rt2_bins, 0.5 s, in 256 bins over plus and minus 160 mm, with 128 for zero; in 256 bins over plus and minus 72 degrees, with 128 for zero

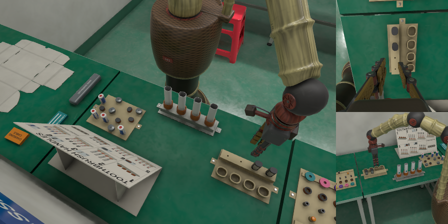R 520 534 159, -1 -2 -100, 100 6 -1, 32. Base. Camera 895 424 787, -47 -29 -84, -50 86 -2

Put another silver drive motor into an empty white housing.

0 134 154 94 128 128 128 194 128 128 128
